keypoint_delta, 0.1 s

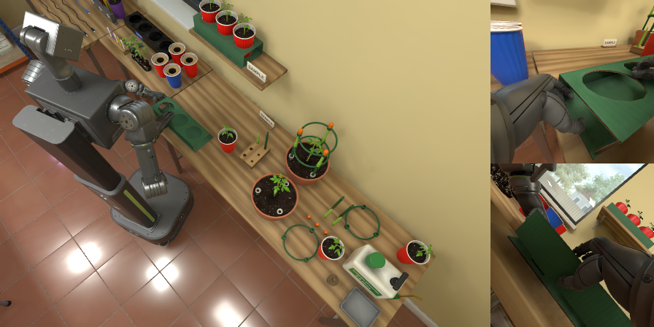R -374 1281 864, 37 76 53, 25 -64 73, 59, tips 16 18 105, 18 89 104, 4 90 106, -11 90 103, -24 88 86. L -409 1317 986, 43 72 -55, -80 2 -60, 28, tips 13 -11 102, 13 -66 105, 5 -37 63, -8 -34 56, -18 -33 50. Base. Camera 2091, 2 90 44, 100 -3 0

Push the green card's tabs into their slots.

R502504503505495508501498499t500501500i500500500m500500500r500500500l500500500 L502510499492500496500501500t490499500i497491500m500500500r500500500l500500500 B500500500
